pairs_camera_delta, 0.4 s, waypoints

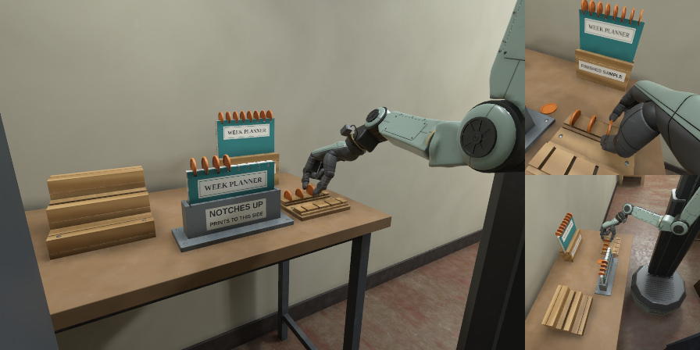R 146 36 854, -40 91 11, -46 -30 84, 18, tips 19 29 148, 20 80 150, 8 52 85, -13 48 75. Base. Camera 1112, -1 -96 -27

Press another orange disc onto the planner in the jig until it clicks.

position x=-21 y=-50 z=-33 rotation rx=+0.3 ry=+0.0 rz=+0.4 grip=-15 thumb thumb_x=+0 thumb_y=+10 thumb_z=-2 index index_x=+1 index_y=-9 index_z=-2 middle middle_x=+0 middle_y=+0 middle_z=-5 ring ring_x=+0 ring_y=+1 ring_z=-4 | base forward=+0 left=+0 turn_left=+0.0
